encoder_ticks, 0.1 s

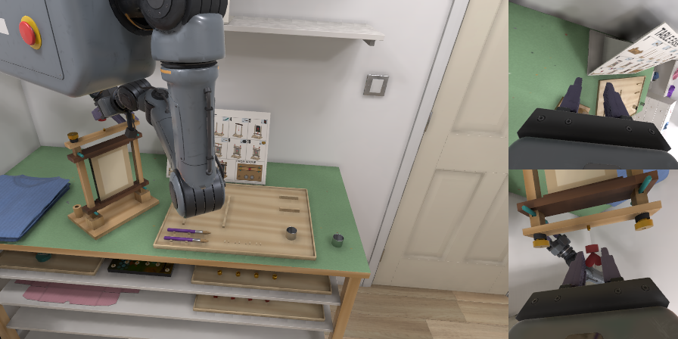R joints -3 6 -58 118 -35 -47 13, 192 232 1195, 8 87 -49, -100 9 0, 30. L joints -2 71 -32 95 -29 2 -65, 425 415 1034, 45 -38 -81, 31 -79 54, 41. Torso joints 785. Base. Camera -376 -624 1593, 74 43 -52, 52 -85 5
2009,2122,1389,3385,1650,1515,2201,30,2023,2859,1681,3125,1721,2072,1303,41,785,0,0,2048

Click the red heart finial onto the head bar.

2011,2121,1392,3379,1642,1519,2206,0,2023,2859,1681,3125,1721,2072,1303,41,785,0,0,2048
